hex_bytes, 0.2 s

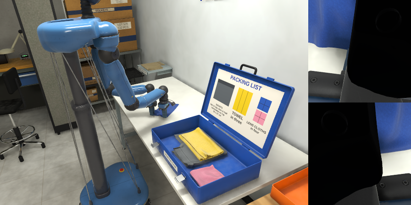R 27 833 1478, 1 100 3, 46 -3 89, 2. L -74 832 1532, 1 100 2, -46 3 -89, 11. Base. Camera 850, -3 43 90, 100 7 0

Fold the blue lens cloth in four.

8008027F3800800800F83800800800800800800E9D800800800
